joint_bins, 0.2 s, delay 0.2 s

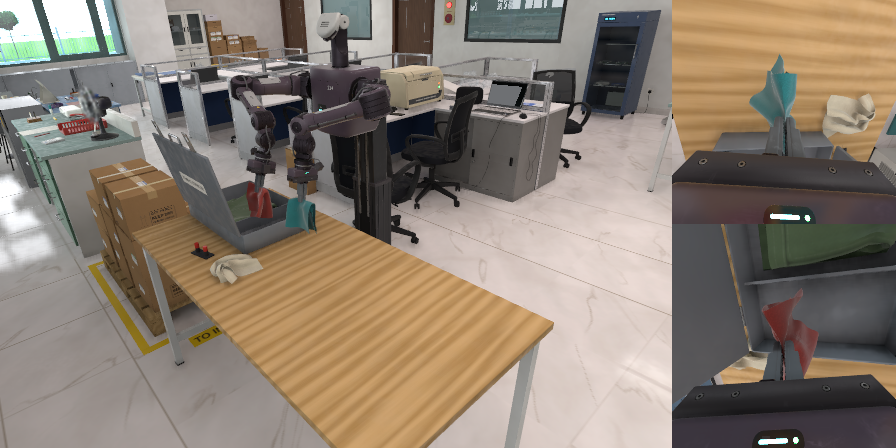R joints 96 21 -110 103 -68 -16 80, 489 -47 1020, 30 0 -95, -95 -2 -30, 3. L joints 100 50 -112 119 -71 -11 69, 435 192 1032, 17 1 -99, 99 2 17, 3. Torso joints 866. Base. Camera 1269 1481 1674, -55 -71 -44, -77 63 -5

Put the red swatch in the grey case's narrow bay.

122 124 123 117 138 120 119 0 128 128 128 128 128 128 128 13 128 128 128 128
